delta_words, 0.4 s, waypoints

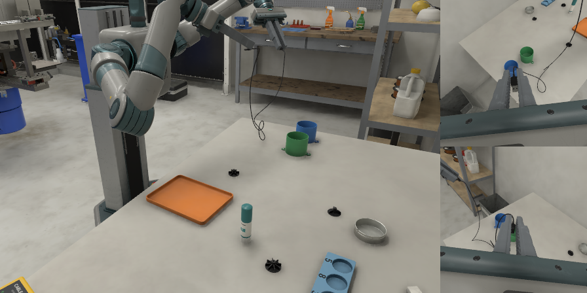R 87 168 1065, 83 51 22, 25 0 -97, 10. L 233 218 1340, 29 68 -67, -92 0 -39, 14. Base. Camera 544, 0 44 90, 100 0 0

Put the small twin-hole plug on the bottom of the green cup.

R right 9 down 93 tipnear 1 ccw 4 tipleft 5 close 10 L right 40 down 124 near 90 tipaway 18 cw 10 tipleft 6 close 14 B500500500
